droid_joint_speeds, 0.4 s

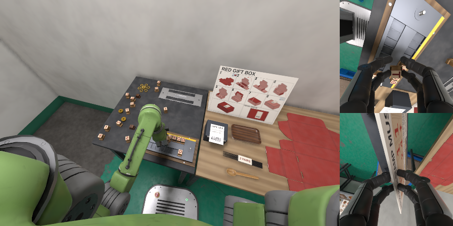R joints 101 -6 90 52 114 153 4, -19 -673 1117, -10 -36 -93, 98 14 -16, 0, tips 18 -7 145, 18 7 146, -18 7 146, -18 -6 146. L joints -17 -43 70 92 62 -143 -88, 374 84 915, 11 -12 -99, 95 29 7, 15, tips 18 16 147, 18 -16 147, -18 -18 147, -18 18 147. Torso joints 717. Base. Head 8 55. Camera 101 7 1554, 57 8 -82, 14 -99 0

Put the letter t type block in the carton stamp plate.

[0.00, 0.00, 0.00, 0.00, 0.00, 0.00, 0.00, 1.00, 0.000, 0.000, 0.000, 0.000, 0.000, 0.000, 0.000, 0.000, 0.000, 0.000, 0.000, 0.000, -0.53, 0.02, -0.53, 0.45, -0.41, 0.36, -0.69, 0.88, 0.000, 0.000, 0.000, 0.000, 0.000, 0.000, 0.000, 0.003, -0.001, 0.000, -0.003, -0.001, 0.000, 0.000, 0.000, 0.000, 0.00, 0.00]
